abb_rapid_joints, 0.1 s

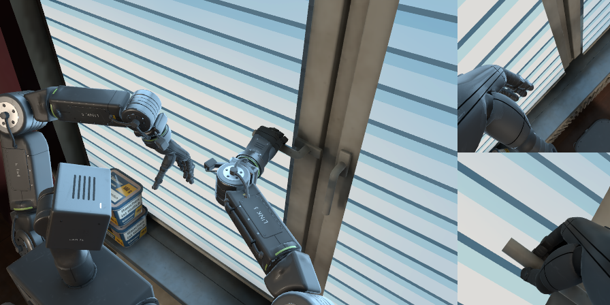R joints -30 130 67 122 47 -57 93, 527 -129 1494, 77 20 -61, 62 -2 78, 0, tips 13 34 103, 15 47 105, 3 43 104, -10 44 101, -24 52 91. L joints 163 24 -116 102 -34 75 -124, 337 8 1420, -38 -9 -92, -91 21 35, 81, tips 13 10 103, 18 -89 104, 3 -89 105, -11 -90 102, -24 -88 86. Torso joints 846. Camera -114 -535 2087, 59 49 -64, 63 -78 -1
T_ROB_R: MoveAbsJ [-30.2,129.8,67.4,122.2,46.9,-57.4,93.4], vmax, fine, tool0;
T_ROB_R: g_MoveTo 0.0;
T_ROB_R: Set_thumb [13.4,34.2,103.1];
T_ROB_R: Set_index [14.9,47.4,104.5];
T_ROB_R: Set_middle [3.1,43.0,104.3];
T_ROB_R: Set_ring [-10.5,44.4,101.5];
T_ROB_R: Set_little [-23.8,52.0,91.5];
T_ROB_L: MoveAbsJ [162.9,23.7,-115.7,102.1,-33.5,74.9,-124.4], vmax, fine, tool0;
T_ROB_L: g_MoveTo 80.6;
T_ROB_L: Set_thumb [12.6,10.3,103.3];
T_ROB_L: Set_index [17.7,-89.0,104.3];
T_ROB_L: Set_middle [3.3,-89.5,105.3];
T_ROB_L: Set_ring [-10.6,-90.1,102.1];
T_ROB_L: Set_little [-23.7,-87.9,85.8];
Set_torso [845.9];

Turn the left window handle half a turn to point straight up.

T_ROB_R: MoveAbsJ [-31.0,128.4,70.6,121.4,46.8,-58.3,103.9], vmax, fine, tool0;
T_ROB_R: Set_thumb [15.1,60.4,89.8];
T_ROB_R: Set_index [16.9,29.2,95.9];
T_ROB_R: Set_middle [3.8,38.1,101.6];
T_ROB_R: Set_ring [-9.5,41.8,100.6];
T_ROB_R: Set_little [-22.3,50.5,91.2];
T_ROB_L: MoveAbsJ [163.1,23.7,-115.6,102.3,-33.5,74.8,-124.2], vmax, fine, tool0;
